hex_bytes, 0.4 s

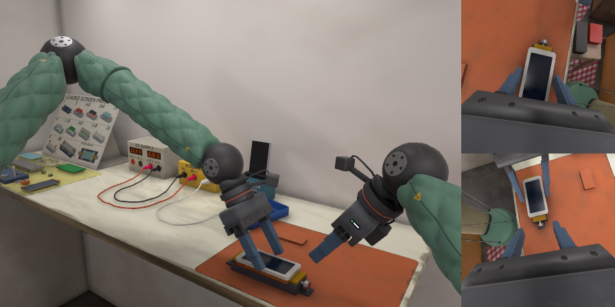R 170 330 598, -49 79 36, 59 0 81, 57. L 76 389 668, 45 83 -33, -59 0 -81, 63. Camera 1297, 0 25 97, 100 0 0

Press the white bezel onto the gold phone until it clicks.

7FF8007FF8008008007A382B8077D28008008006E2
